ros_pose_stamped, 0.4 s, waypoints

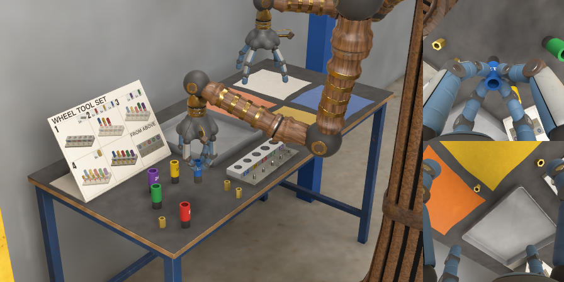R 682 -219 239, 0 0 -100, 0 100 0, 195, tips 0 -110 179, 109 0 179, 0 109 179, -109 0 179. L 538 343 133, 1 0 -100, -11 99 0, 20, tips 0 20 178, 20 0 179, 0 -20 178, -19 0 178. Base. Camera -614 1698 1166, 55 -69 -47, -78 -63 0
right_pose: {position: {x: 0.6816, y: -0.2191, z: 0.2387}, orientation: {x: 0.000, y: -1.000, z: 0.000, w: 0.001}}
right_gripper: {position: 0.1954}
right_thumb: {thumb_x: 0.0000, thumb_y: -0.1096, thumb_z: 0.1789}
right_index: {index_x: 0.1094, index_y: 0.0000, index_z: 0.1790}
right_middle: {middle_x: 0.0000, middle_y: 0.1094, middle_z: 0.1790}
right_ring: {ring_x: -0.1094, ring_y: 0.0000, ring_z: 0.1790}
left_pose: {position: {x: 0.5379, y: 0.3430, z: 0.1327}, orientation: {x: -0.055, y: 0.998, z: -0.002, w: 0.003}}
left_gripper: {position: 0.0203}
left_thumb: {thumb_x: 0.0000, thumb_y: 0.0201, thumb_z: 0.1785}
left_index: {index_x: 0.0205, index_y: 0.0001, index_z: 0.1788}
left_middle: {middle_x: -0.0001, middle_y: -0.0197, middle_z: 0.1784}
left_ring: {ring_x: -0.0194, ring_y: 0.0001, ring_z: 0.1784}
base: {forward: 0.0000, left: 0.0000, turn_left: 0.000}

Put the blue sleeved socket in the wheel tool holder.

right_pose: {position: {x: 0.6814, y: -0.2195, z: 0.2387}, orientation: {x: 0.000, y: -1.000, z: 0.000, w: 0.000}}
left_pose: {position: {x: 0.5329, y: 0.2841, z: 0.1445}, orientation: {x: -0.178, y: 0.984, z: -0.002, w: 0.002}}
left_gripper: {position: 0.0057}
left_thumb: {thumb_x: 0.0000, thumb_y: 0.0023, thumb_z: 0.1686}
left_index: {index_x: -0.0063, index_y: 0.0001, index_z: 0.1630}
left_middle: {middle_x: 0.0000, middle_y: 0.0050, middle_z: 0.1637}
left_ring: {ring_x: 0.0055, ring_y: 0.0011, ring_z: 0.1634}
base: {forward: -0.0002, left: -0.0001, turn_left: 0.000}
